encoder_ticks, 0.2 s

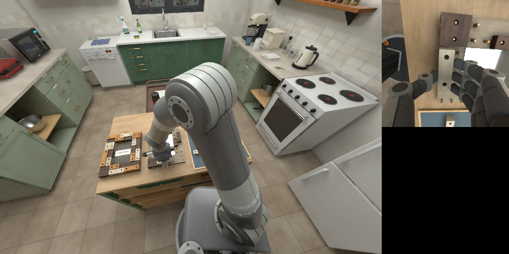R joints -46 26 4 126 -17 30 36, 349 332 64, 6 2 -100, 96 26 7, 24, tips 0 -25 176, 30 23 177, 0 22 178, -30 21 178. Torso joints 831. Base. Camera 16 160 815, 63 3 -78, 4 -100 0
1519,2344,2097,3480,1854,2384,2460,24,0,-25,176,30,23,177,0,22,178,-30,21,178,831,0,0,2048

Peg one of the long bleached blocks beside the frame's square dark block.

1517,2356,2095,3478,1855,2372,2466,10,0,-16,173,30,19,176,0,16,176,-30,17,177,831,0,0,2048
